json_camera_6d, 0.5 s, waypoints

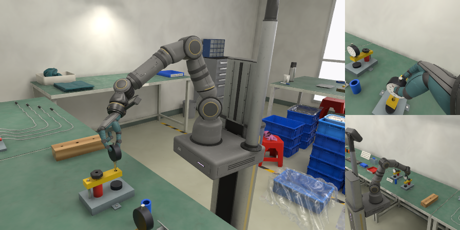R -188 103 771, 30 95 -8, -74 19 -64, 7, tips 13 26 104, 13 53 105, 6 38 53. Base. Camera 1324, 3 -95 -32
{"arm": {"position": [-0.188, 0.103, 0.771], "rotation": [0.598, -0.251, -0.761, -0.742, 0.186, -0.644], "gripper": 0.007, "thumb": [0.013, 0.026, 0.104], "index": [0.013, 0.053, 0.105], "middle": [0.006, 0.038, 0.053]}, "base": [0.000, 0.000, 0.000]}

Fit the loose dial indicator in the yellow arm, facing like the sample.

{"arm": {"position": [-0.188, 0.115, 0.775], "rotation": [0.598, -0.251, -0.761, -0.742, 0.186, -0.644], "gripper": 0.000, "thumb": [0.015, 0.040, 0.099], "index": [0.015, 0.039, 0.100], "middle": [0.006, 0.038, 0.053]}, "base": [0.000, 0.000, 0.000]}
